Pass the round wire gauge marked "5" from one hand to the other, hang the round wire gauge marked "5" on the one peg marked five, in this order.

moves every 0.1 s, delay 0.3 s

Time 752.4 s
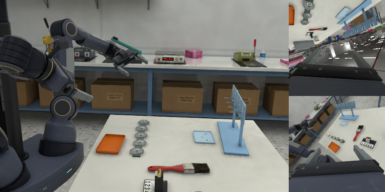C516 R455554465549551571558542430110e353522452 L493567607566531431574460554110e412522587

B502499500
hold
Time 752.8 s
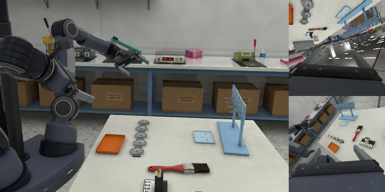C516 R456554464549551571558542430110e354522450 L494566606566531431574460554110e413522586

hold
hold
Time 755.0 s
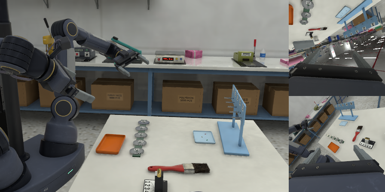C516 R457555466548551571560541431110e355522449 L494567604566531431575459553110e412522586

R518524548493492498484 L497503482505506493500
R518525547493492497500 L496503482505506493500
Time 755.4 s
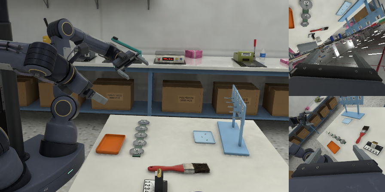C516 R464564485542557571568533434094e364523442 L493568598563529428574449544110e407522586

R517526546494492498496 L496503482505506493500
R518528546493492498500 L497504482505506493500
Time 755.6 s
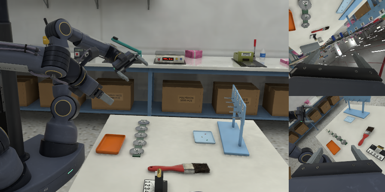C516 R468569495538560571572528437089e371523438 L493569594562529427573444539110e404522586

R518529547493492497495 L497504482505506493500
R517529545493492497500 L496503482505505493500
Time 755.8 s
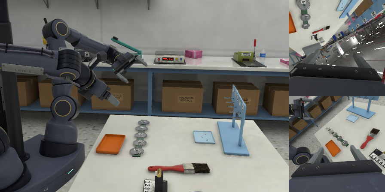C516 R471575504535562570576524440085e382524435 L492570590561528426571439535110e402523586

R517530545493492497500 L495503482505505493500
R517531544493492498500 L496503482505506493500
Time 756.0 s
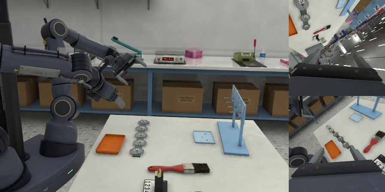C516 R475581514532565569580520444080e393526436 L492571586559528424569434529110e401523586

R517532544493492498500 L496503482505506493500
R517532543493492497500 L496503482505506494500
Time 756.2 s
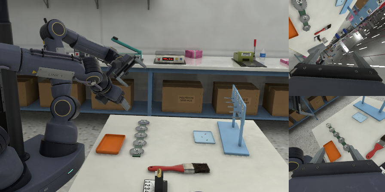C516 R479587524529568567584516448080e404527440 L491571583558528423567429524110e398524586

R516532543493492497497e542517536 L495503482505506493500
R516534543493492497500 L496503482506505493500
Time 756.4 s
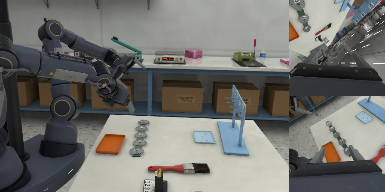C516 R483593533526571565587512453080e414530446 L491572579556528422564425519110e397524587

R516533540494492497497 L496503482505505493500
R514529535494493498500 L496502484504505494500
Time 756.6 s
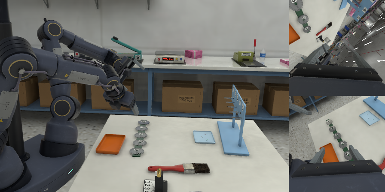C516 R486600542523574563590508457080e423533454 L490573575553528420561422513110e396525587

R512525529495494498500 L496502486504505495500
R509518522496496498500 L497501490503503496500
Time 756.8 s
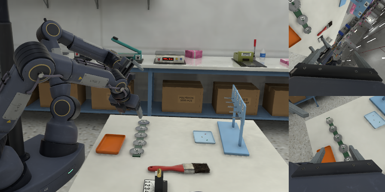C516 R490607551521577561593505463077e430537462 L489574572552529420557418508110e394525587

R506512514498497499500 L497500493502502497500
R502506507 L498500496
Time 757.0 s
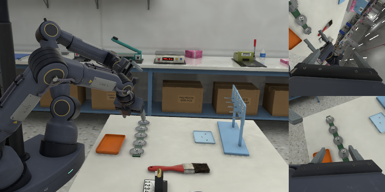C516 R493613559518579559594502467077e435541469 L489575569550529419554416503110e393526588

R500502503
hold
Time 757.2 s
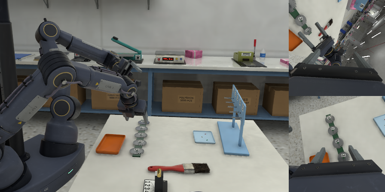C516 R494617563517580557595501470077e437544473 L489575567550529418552414501110e393526588

L498499499
hold
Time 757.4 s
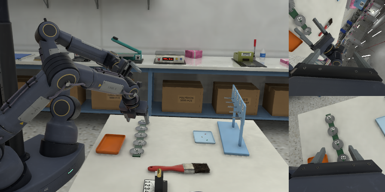C516 R495618564517580557596501471077e438544474 L489575566549529418551414500110e393526588

hold
R499499499 L498499499
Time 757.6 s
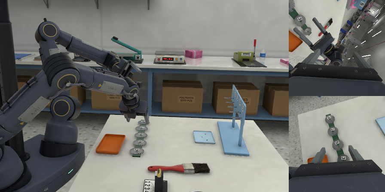C516 R495618564517580557596501471077e438544474 L489575566549529418551414500110e393526588

R498498498 L498498499
hold
